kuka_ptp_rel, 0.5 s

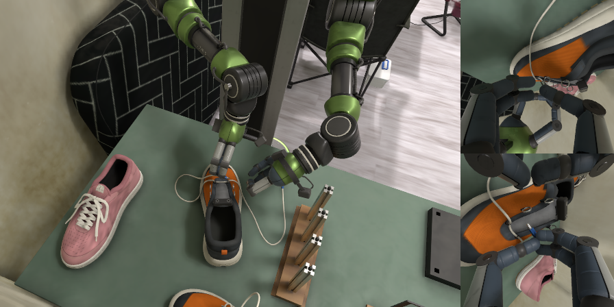R joints -46 -9 100 -12 -88 50, 433 -13 114, 77 -11 -63, 63 2 77, 0, tips 0 -5 129, 12 7 132, -12 4 130. L joints 2 -14 98 63 -54 141, 424 65 113, -1 -64 -77, 91 -33 26, 6, tips 0 12 129, 12 -11 131, -12 -11 130. Torso joints 773. Base. Camera 810 71 790, -55 -8 -83, -22 98 4

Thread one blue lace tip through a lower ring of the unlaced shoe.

R: PTP_REL {A1 1.26, A2 1.98, A3 -2.90, A4 0.04, A5 1.20, A6 -1.82}
L: PTP_REL {A1 0.22, A2 -0.11, A3 0.07, A4 0.18, A5 -0.14, A6 0.12}
L: GRIP(5.5)
